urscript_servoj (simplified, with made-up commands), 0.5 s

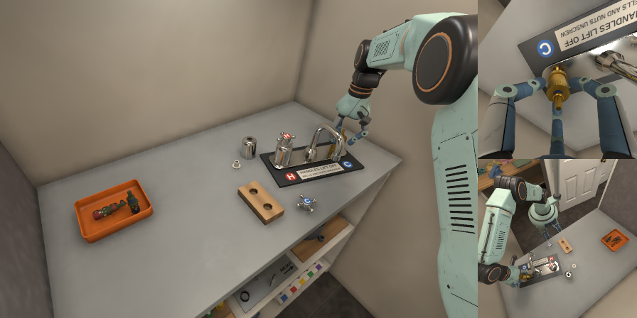R joints 45 34 69 9 69 -68, 417 -415 70, 0 0 -100, 93 36 0, 44, tips 0 -30 147, 26 15 147, -26 15 146. Torso joints 166. Base. Camera 122 237 490, 60 -48 -64, -59 -80 5
servoj([0.7859, 0.5999, 1.2045, 0.1484, 1.2034, -1.1939])
rq_move(176)
set_thumb([0.000, -0.030, 0.147])
set_index([0.026, 0.015, 0.147])
set_middle([-0.026, 0.015, 0.146])
set_torso([0.166])
set_base([0.000, 0.000, 0.0000])

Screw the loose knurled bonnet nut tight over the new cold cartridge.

servoj([0.7862, 0.6015, 1.2013, 0.1486, 1.2071, -2.0000])
rq_move(196)
set_thumb([0.000, -0.023, 0.147])
set_index([0.022, 0.012, 0.147])
set_middle([-0.022, 0.013, 0.146])
